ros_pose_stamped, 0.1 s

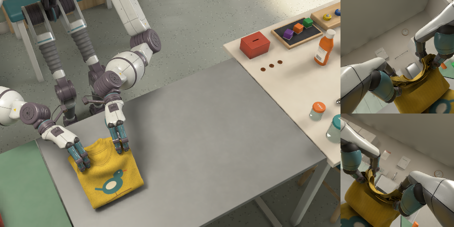R 872 -275 167, 66 12 -74, 73 15 67, 3, tips 23 47 152, 29 72 154, 6 70 154. L 879 -129 165, 66 -15 -74, -72 17 -67, 3, tips 24 -49 152, 31 -73 154, 6 -71 153. Base. Camera 1699 -429 1432, -53 33 -78, 54 84 -1
right_pose: {position: {x: 0.8721, y: -0.2746, z: 0.1674}, orientation: {x: 0.593, y: 0.721, z: 0.276, w: 0.231}}
right_gripper: {position: 0.0032}
right_thumb: {thumb_x: 0.0226, thumb_y: 0.0473, thumb_z: 0.1522}
right_index: {index_x: 0.0294, index_y: 0.0721, index_z: 0.1542}
right_middle: {middle_x: 0.0057, middle_y: 0.0698, middle_z: 0.1536}
left_pose: {position: {x: 0.8790, y: -0.1285, z: 0.1650}, orientation: {x: -0.580, y: 0.731, z: -0.281, w: 0.226}}
left_gripper: {position: 0.0027}
left_thumb: {thumb_x: 0.0239, thumb_y: -0.0488, thumb_z: 0.1516}
left_index: {index_x: 0.0313, index_y: -0.0726, index_z: 0.1543}
left_middle: {middle_x: 0.0061, middle_y: -0.0713, middle_z: 0.1533}
base: {forward: 0.0000, left: 0.0000, turn_left: 0.000}

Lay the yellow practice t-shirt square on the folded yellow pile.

right_pose: {position: {x: 0.8590, y: -0.2733, z: 0.1549}, orientation: {x: 0.589, y: 0.715, z: 0.290, w: 0.240}}
right_gripper: {position: 0.0000}
right_thumb: {thumb_x: 0.0256, thumb_y: 0.0763, thumb_z: 0.1392}
right_index: {index_x: 0.0290, index_y: 0.0509, index_z: 0.1455}
right_middle: {middle_x: 0.0063, middle_y: 0.0617, middle_z: 0.1500}
left_pose: {position: {x: 0.8654, y: -0.1288, z: 0.1533}, orientation: {x: -0.577, y: 0.727, z: -0.290, w: 0.233}}
left_gripper: {position: 0.0000}
left_thumb: {thumb_x: 0.0250, thumb_y: -0.0746, thumb_z: 0.1400}
left_index: {index_x: 0.0295, index_y: -0.0528, index_z: 0.1462}
left_middle: {middle_x: 0.0065, middle_y: -0.0626, middle_z: 0.1493}
base: {forward: -0.0001, left: -0.0001, turn_left: 0.000}
